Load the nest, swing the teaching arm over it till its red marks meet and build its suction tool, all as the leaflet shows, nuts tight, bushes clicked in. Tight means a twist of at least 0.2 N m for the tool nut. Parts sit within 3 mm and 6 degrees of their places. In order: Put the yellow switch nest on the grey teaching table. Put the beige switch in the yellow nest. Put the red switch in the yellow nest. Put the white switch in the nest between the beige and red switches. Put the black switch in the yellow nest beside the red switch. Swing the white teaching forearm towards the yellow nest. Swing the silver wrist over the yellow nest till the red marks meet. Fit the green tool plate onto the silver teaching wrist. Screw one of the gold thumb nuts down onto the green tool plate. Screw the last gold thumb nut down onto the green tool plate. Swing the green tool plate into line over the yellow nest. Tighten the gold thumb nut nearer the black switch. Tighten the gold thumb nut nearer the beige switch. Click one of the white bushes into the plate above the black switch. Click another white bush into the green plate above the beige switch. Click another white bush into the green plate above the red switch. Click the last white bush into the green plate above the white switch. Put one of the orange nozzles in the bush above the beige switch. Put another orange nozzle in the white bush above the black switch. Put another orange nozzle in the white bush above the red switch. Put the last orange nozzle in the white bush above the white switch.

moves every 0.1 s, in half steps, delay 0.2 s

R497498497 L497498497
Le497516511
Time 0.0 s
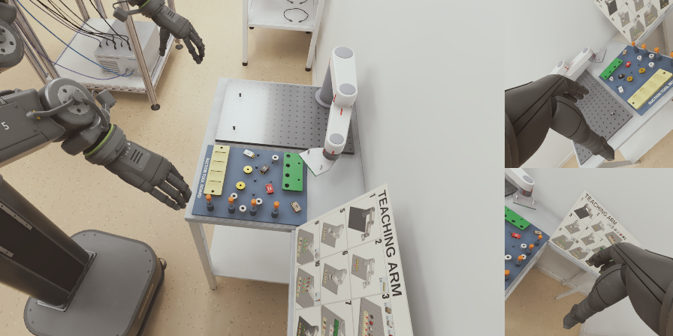C555 R461624323500600500597500476081t513490603i518589604m503590605r489590602l476588586e407552264 L455629424500600500403500524081t513510603i518411604m503410605r489410602l476412586e368552447

Le489540527
L497498500e484562538
Le483576543
R497500500 Le488586542
Le489584538
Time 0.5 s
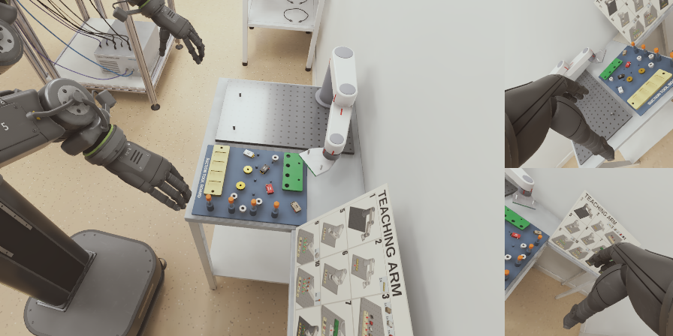C555 R461624323500600500597500476081t513490603i518589604m503590605r489590602l476588586e407552264 L455629424500600500403500524081t513510603i518411604m503410605r489410602l476412586e366557450

Le495564527
hold
hold
hold
hold
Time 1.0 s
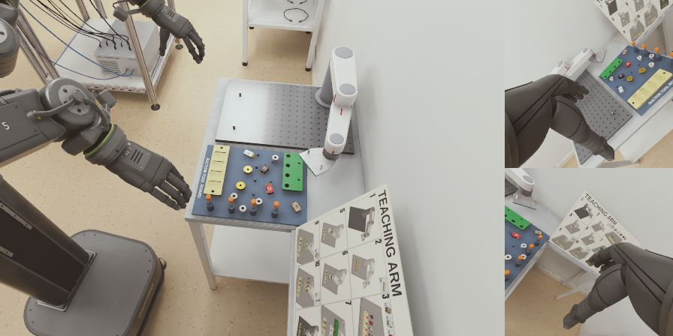C555 R461624323500600500597500476081t513490603i518589604m503590605r489590602l476588586e407552264 L455629425500600500403500524081t513510603i518411604m503410605r489410602l476412586e364571456

hold
B503501504
B512504515
B525508531
B537511545
B544514554
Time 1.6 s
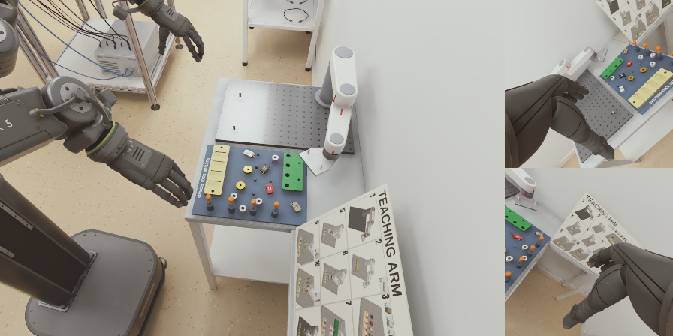C555 R462623325500600500598500478081t513490603i518589604m503590605r489590602l476588586e411552266 L455628427500600500402500522081t513510603i518411604m503410605r489410602l476412586e364572457

B548516559
B547516559
B543514553
L489496497 B534511543
B523508529
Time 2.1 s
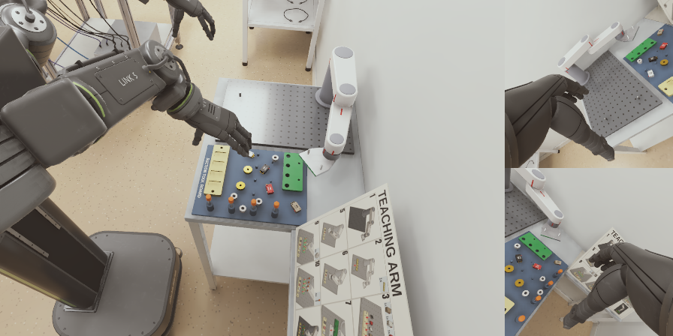C555 R488624353499600500600501498081t513490603i518589604m503590605r489590602l476588586e448552284 L461629451500600500400500502081t513510603i518411604m503410605r489410602l476412586e364572462

B510503513
hold
R493496493
hold
hold
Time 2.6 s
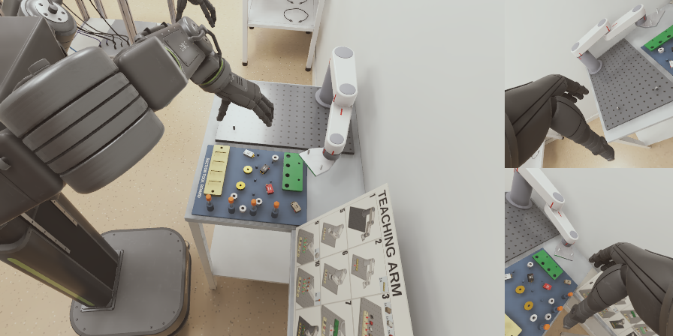C555 R496624368500600500600500507081t513490603i518589604m503590605r489590602l476588586e464552294 L460629462500600500400500493081t513510603i518411604m503410605r489410602l476412586e362571464

hold
hold
hold
hold
hold
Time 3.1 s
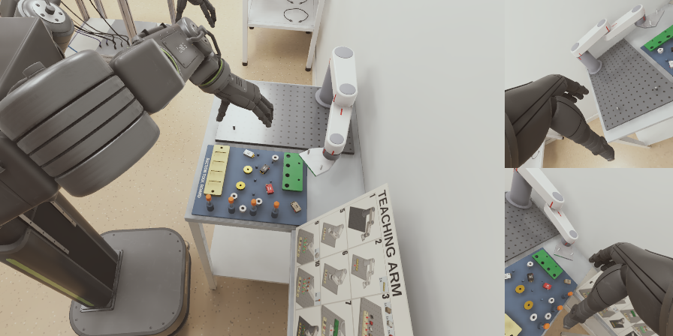C555 R497624368500600500600500507081t513490603i518589604m503590605r489590602l476588586e464552295 L460629462500600500400500493081t513510603i518411604m503410605r489410602l476412586e363571464

Lr500506501l500501500
Li501500500m501500500r500528499l501515506
Li502500500r501552479l504541500
Lm502500500r502548457l506553479
L497498497r500527459l504538462
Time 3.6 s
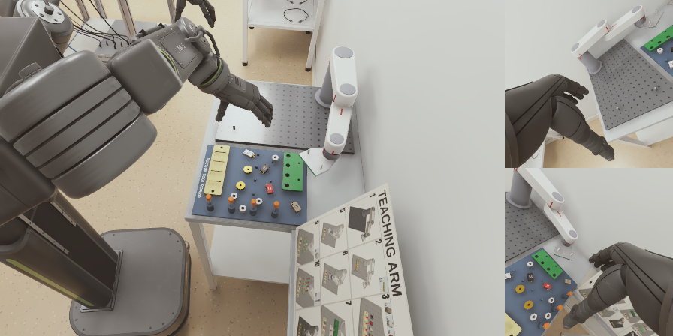C555 R496624367500600500600500507081t513490603i518589604m503590605r489590602l476588586e464552295 L460629462500600500400500493081t513510603i518411604m504410605r489419603l477416588e363571464

Lr500505476l501515465
Lr501500493l501501484
hold
R499500493 L500504492500500508500t500495501i500508501m500505500r501500497l501499497
R496498482 L505514479499502523500t500490501m500511500
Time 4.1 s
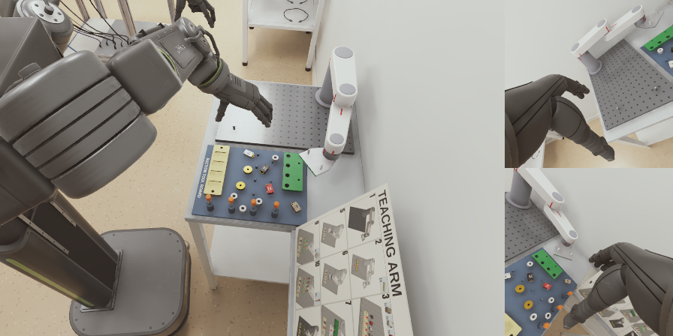C555 R496624367500600500600500507081t513490603i518589604m503590605r489590602l476588586e464552294 L460629462500600500400500493081t513511603i520411604m505411605r491466559l482468553e363571464

R498496460 L511530459498502538500t500492501i500507501
R499494435 L518548438497504549500t500494500i500504500m500505500r500500499
R499490409 L522564418497506549500t500495501m500502500
R499488383e474492392 L525580402499506542500t500482501i500510501m500508500r500500498l500500499
R496486360e462496370 L524590389501506530500t500497500i500501500m500501500r500500499l500501500
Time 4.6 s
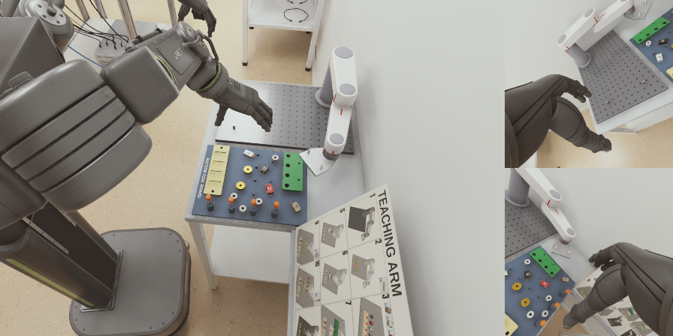C555 R496624363500600500600500507081t513490603i518589604m503590605r489590602l476588586e463552290 L461633457483599499402483494068t513501604i520420606m505421605r492466556l482467550e373574469

R494484343e448504353 L523596382500506517500t500503499l500500501
R494482332e436518340 L521596377501508507500t500509499i500496499r500500501l500500501
R494482323e419534334 L521596377500508503500e595636487
R494484320e406552335 L523596376500508500500e595612475
R494484320e396570345 L524596375500508497500e597590468
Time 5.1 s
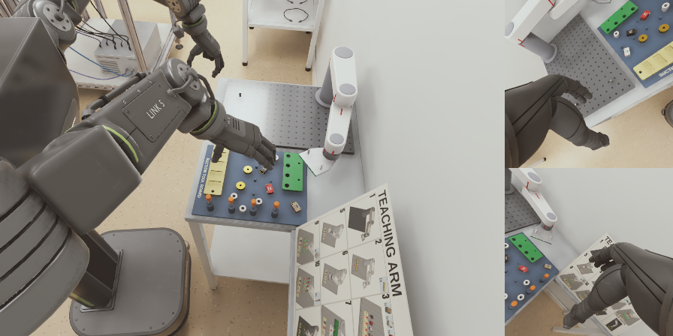C555 R496621336500600501600500507081t513490603i518589604m503590605r489590602l476588586e456552263 L466651436462593499407462499062t513497605i520423606m505422605r492466555l482467550e396599475

R494486326e394592357 L523596376500508494500e596570461
R495486336e400608377 L521598377500508486500e592554460
R495488350e408608403 L520596379499508476500e582544458
R496488368 L516596383497510462500e562554455
R494490392 L513588391495508452500e539566457
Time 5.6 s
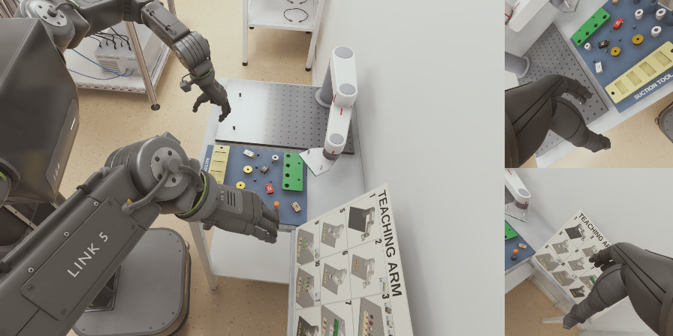C555 R496618301500600501600500508081t513490603i518589604m503590605r489590602l476588586e436567232 L471671411464593501407464503065t513499605i520422605m505422605r492466556l482467550e415618469

R495492422 L508576407494508445500
R496496449 L505560424494506450500
R498498472 L503544445
L499530465
R499498496 L500516483499502493500
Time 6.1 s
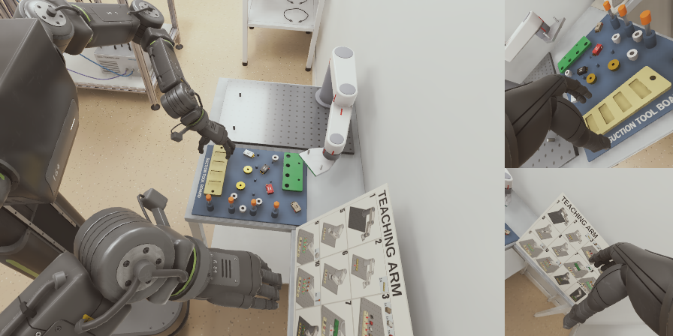C555 R496616280500600501600500507081t513490603i518589604m503590605r489590602l476588586e423582221 L475689390493600501401493509065t513500605i520422605m505422605r492466556l482467550e424631461

hold
hold
hold
hold
hold
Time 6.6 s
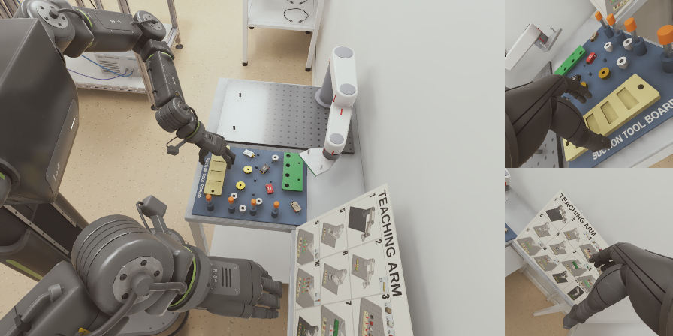C555 R496616278500600500600500507081t513490603i518589604m503590605r489590602l476588586e422583220 L476692386500600500401500510065t513500605i520422605m505422605r492466556l482467550e424635458

hold
R497496503 L497498503
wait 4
L497502500
L500506500
L501510499
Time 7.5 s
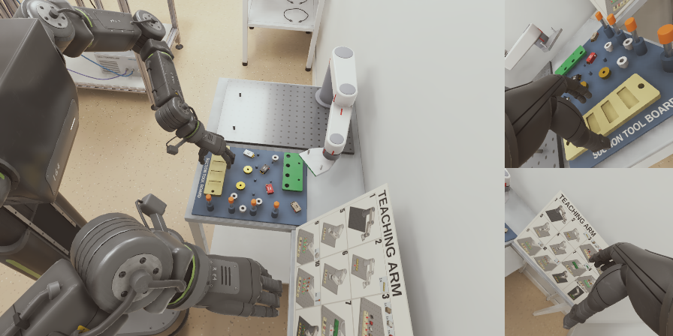C555 R496616278500600500600500507081t513490603i518589604m503590605r489590602l476588586e422583221 L476692386500600500401500510065t513500605i520422605m505422605r492466556l482467550e424635458

L501512499
L501514499
L500514500
L499514499
L499514499
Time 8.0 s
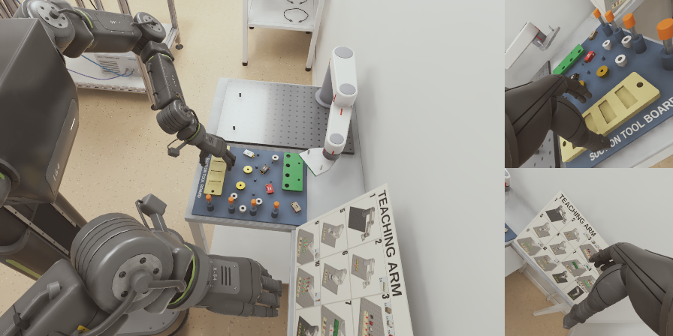C555 R496616278500600500600500507081t513490603i518589604m503590605r489590602l476588586e422583221 L476694386500600500401500510065t513500605i520422605m505422605r492466556l482467550e424636457

L497514500
L497514500
L499514501
L499514501
L499514501
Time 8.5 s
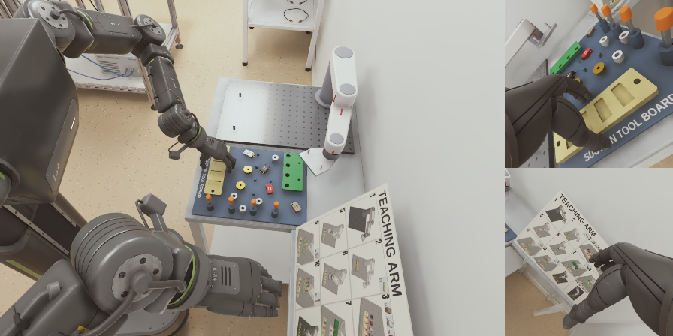C555 R496616278500600500600500507081t513490603i518589604m503590605r489590602l476588586e422583221 L477698385500600500401500510065t513500605i520422605m505422605r492466556l482467550e423638457

L497514500t500497500i500503500m500503500
L499498501t500492500i500509500m500508500
Lt500488500i500513500m500512500
L499498501t500488500i500511500m500512500
Lt500496500i501500500m500505500
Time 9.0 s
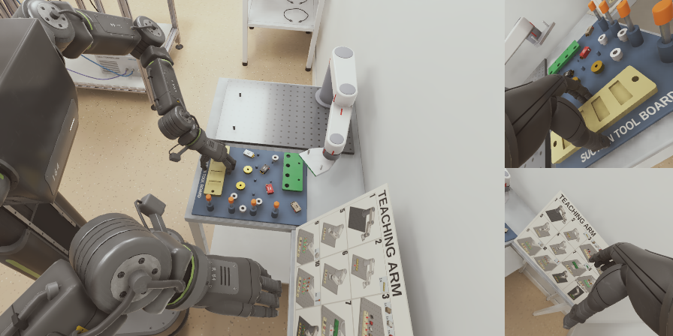C555 R495616278500600500600500507081t513490603i518589604m503590605r489590602l476588586e422583221 L477699385500600500401500510057t513496605i520428605m505425605r492466556l482467550e423638456

Lt500499500i500501500m500499500
Lt500496500i500502500m500501500r500500498l500500498
Lt500494500i499504500m500502500
L499490501t501485499i499508500m500507499r500500497
L499480501t502477496i499512498m500511497l501500498
L500474511r500500498
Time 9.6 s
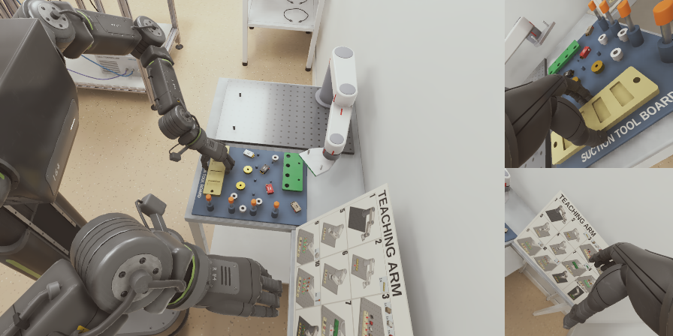C555 R496616278500600500600500507081t513490603i518589604m503590605r489590602l476588586e422583221 L477699385500600500401500510047t513491605i520432605m505432605r492466554l482467549e423638456

L505474526t501477495i499514497m500512497r500500498l501499498
L510472548i499513498r500500498l500500498
L514468570499500501500r500500498l500500498
L519462592t502476496m499511498r500500498l500500498
L523456611
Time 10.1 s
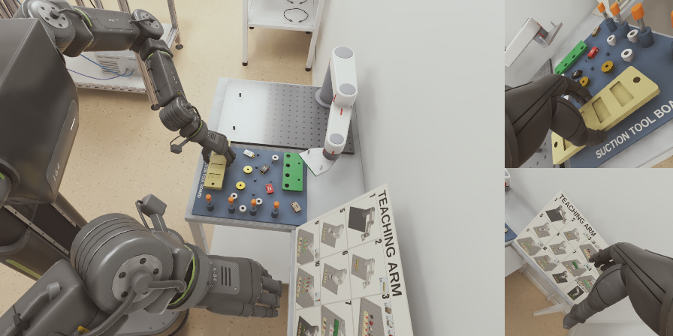C555 R496616278500600500600500507081t513490603i518589604m503590605r489590602l476588586e422583221 L478694390500600500401500510045t513490604i520433605m506433605r492466551l482467546e422635459

L527456624r500499498l500499498
L527460629
L528472634
L528490636
L528504636r499499499l500499499
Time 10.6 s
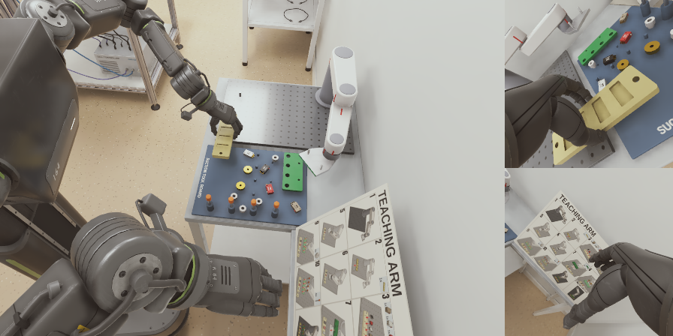C555 R496616278500600500600500507081t513490603i518589604m503590605r489590602l476588586e422583221 L483687413499600500401499511045t513490604i520433605m505433605r492466548l482466543e413621469

L528512634501498499500
L525518619
L520520602
L515522574
L507522545
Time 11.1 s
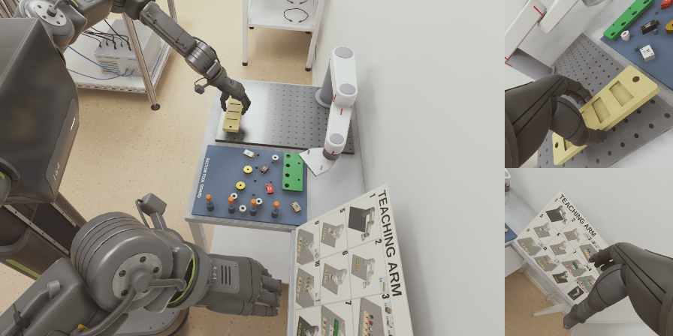C555 R496615279500600500600500507081t513490603i518589604m503590605r489590602l476588586e422583221 L489689439499600500401499510045t513490604i520433605m505433605r491465547l482465543e405612473

L502516523
L500510508
hold
hold
hold
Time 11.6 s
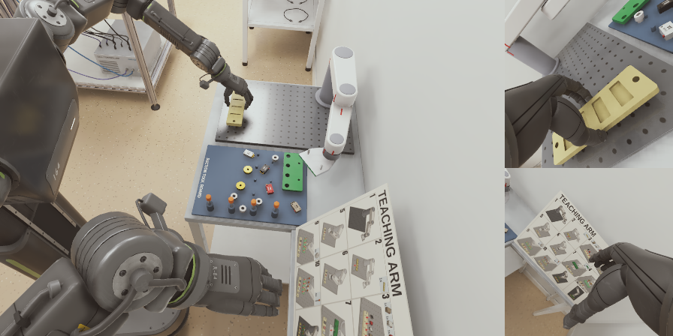C555 R496615279500600500600500507081t513490603i518589604m503590605r489590602l476588586e422583221 L490692447500600500400500510045t513490604i520433605m505433605r491465547l482465543e405612473

hold
hold
hold
L499498496
hold
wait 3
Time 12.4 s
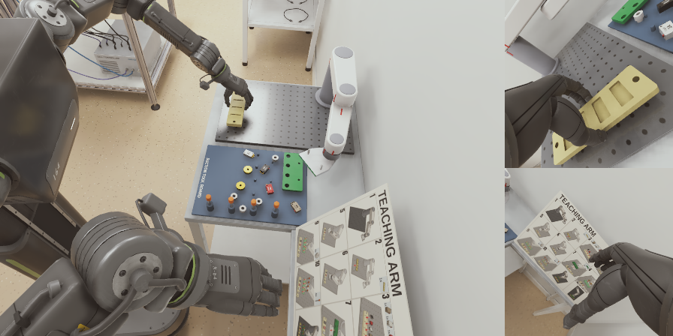C555 R496616279500600500600500507081t513490603i518589604m503590605r489590602l476588586e422583221 L490693447500600500400500510045t513490604i520433605m505433605r491465547l482465543e406613473

L496498498501500499500
L496498498506500497500
L496502498
L499506499e507500499
L499510499
L499512499
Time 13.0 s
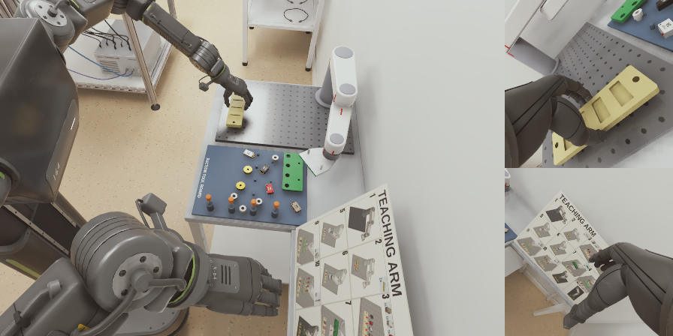C555 R496615279500600500600500507081t513490603i518589604m503590605r489590602l476588586e422583221 L490693447501600502400500510045t513490604i520433605m505433605r491465547l482465543e405613473

L497514500
L499514499
L499514499
L499512499
L497508500
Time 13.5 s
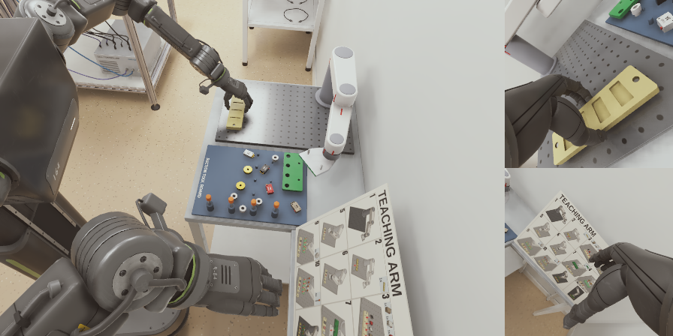C555 R496616279500600500600500507081t513490603i518589604m503590605r489590602l476588586e422583221 L490696447501600503400500510045t513490604i520433605m505433605r491465547l482465543e407614472

L497506500
hold
Lt501485498i499508499m500507498
Lt500498500i500501500m500501500
L499498499t500501500i500499500m500499500
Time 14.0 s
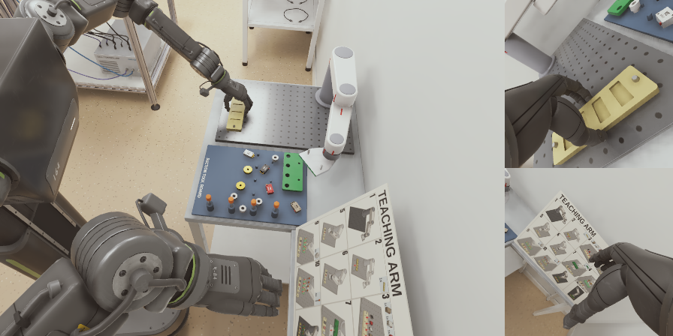C555 R496616278500600500600500507081t513490603i518589604m503590605r489590602l476588586e422583221 L490698447501600503400500510045t513491604i520433605m505433605r491465547l482465543e407615472

Lt500501500i500498500m500498500
Lt500501500i500498500m500498500
Lt500502500i500497500m500497500
Lt500507500i500493500m500493500r500500501l500501502
Lt500505500r500501503
Ll500502505
Lr500501506l500500503
Lt500499500l500500502
